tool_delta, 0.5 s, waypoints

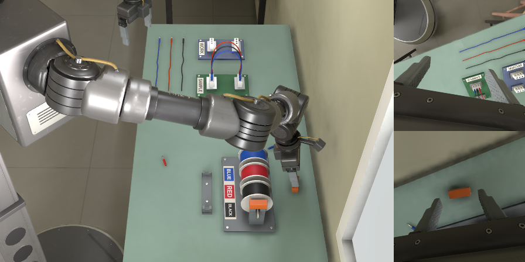R 282 1294 1020, 25 97 -4, -14 0 -99, 66. L -188 1117 1443, 0 100 0, 56 0 83, 100. Base. Camera 1358, 0 74 67, 100 0 0

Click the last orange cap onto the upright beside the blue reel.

R489499546499500500500 L500500500 B500500500
